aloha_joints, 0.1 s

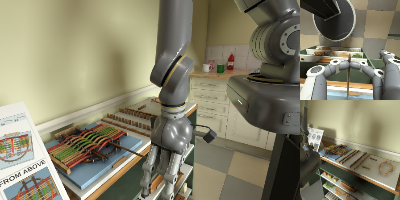R joints -2 31 29 143 -62 23 10, 330 145 61, -2 -5 -100, 40 92 -5, 0, tips 0 -14 158, 30 95 176, 0 9 161, -30 95 176. Torso joints 839. Base. Camera 309 518 390, 20 -93 -31, -98 -20 -4
[-0.036, 0.547, 0.500, 2.495, -1.082, 0.399, 0.176, 0.00, 0.000, -0.014, 0.158, 0.030, 0.095, 0.176, 0.000, 0.009, 0.161, -0.030, 0.095, 0.176, 0.839, 0.000, 0.000, 0.000]

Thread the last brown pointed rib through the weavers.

[-0.074, 0.571, 0.454, 2.488, -1.122, 0.370, 0.224, 0.00, 0.000, -0.005, 0.153, 0.030, 0.095, 0.176, 0.000, -0.005, 0.153, -0.030, 0.095, 0.176, 0.839, 0.000, 0.000, 0.000]
